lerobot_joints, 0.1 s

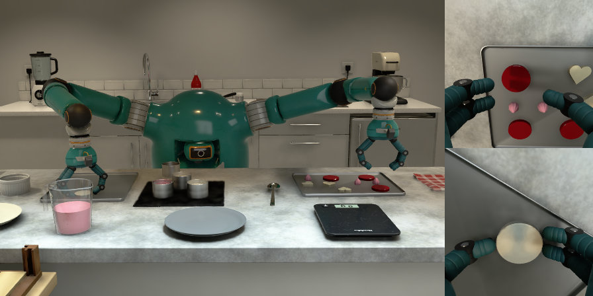R joints 135 78 -108 90 112 -79 90, 559 -305 7, 1 0 -100, 57 -82 0, 52, tips 0 -35 132, 12 34 134, -12 34 134. L joints 132 95 -102 64 -73 95 -96, 517 566 73, 1 0 -100, -2 -100 0, 54, tips 0 36 133, 12 -35 134, -12 -35 134. Torso joints 375. Base. Camera 2003 127 448, -98 -2 -21, -2 100 -1
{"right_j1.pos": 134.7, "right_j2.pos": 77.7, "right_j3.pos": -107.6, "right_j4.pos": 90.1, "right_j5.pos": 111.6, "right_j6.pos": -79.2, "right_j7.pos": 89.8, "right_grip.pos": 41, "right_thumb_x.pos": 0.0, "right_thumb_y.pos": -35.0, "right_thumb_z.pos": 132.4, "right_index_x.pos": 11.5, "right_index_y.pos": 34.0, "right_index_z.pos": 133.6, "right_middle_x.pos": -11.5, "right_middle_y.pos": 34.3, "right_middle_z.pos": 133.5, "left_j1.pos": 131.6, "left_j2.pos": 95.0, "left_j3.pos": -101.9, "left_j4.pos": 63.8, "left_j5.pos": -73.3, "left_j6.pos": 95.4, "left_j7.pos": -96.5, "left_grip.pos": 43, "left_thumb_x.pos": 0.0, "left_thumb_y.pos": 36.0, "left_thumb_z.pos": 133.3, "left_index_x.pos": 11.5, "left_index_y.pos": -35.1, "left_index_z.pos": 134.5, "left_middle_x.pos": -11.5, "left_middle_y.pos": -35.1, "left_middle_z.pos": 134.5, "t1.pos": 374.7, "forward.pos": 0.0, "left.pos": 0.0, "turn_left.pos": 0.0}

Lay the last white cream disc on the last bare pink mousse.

{"right_j1.pos": 134.5, "right_j2.pos": 77.7, "right_j3.pos": -107.7, "right_j4.pos": 90.2, "right_j5.pos": 111.6, "right_j6.pos": -79.0, "right_j7.pos": 89.8, "right_grip.pos": 34, "right_thumb_x.pos": 0.0, "right_thumb_y.pos": -30.0, "right_thumb_z.pos": 129.9, "right_index_x.pos": 11.5, "right_index_y.pos": 29.9, "right_index_z.pos": 131.2, "right_middle_x.pos": -11.5, "right_middle_y.pos": 29.2, "right_middle_z.pos": 131.0, "left_j1.pos": 131.7, "left_j2.pos": 95.0, "left_j3.pos": -101.9, "left_j4.pos": 63.8, "left_j5.pos": -73.3, "left_j6.pos": 95.4, "left_j7.pos": -96.5, "left_grip.pos": 43, "left_thumb_x.pos": 0.0, "left_thumb_y.pos": 35.5, "left_thumb_z.pos": 133.5, "left_index_x.pos": 11.5, "left_index_y.pos": -35.2, "left_index_z.pos": 134.4, "left_middle_x.pos": -11.5, "left_middle_y.pos": -35.2, "left_middle_z.pos": 134.4, "t1.pos": 374.6, "forward.pos": -0.2, "left.pos": 0.0, "turn_left.pos": 0.0}
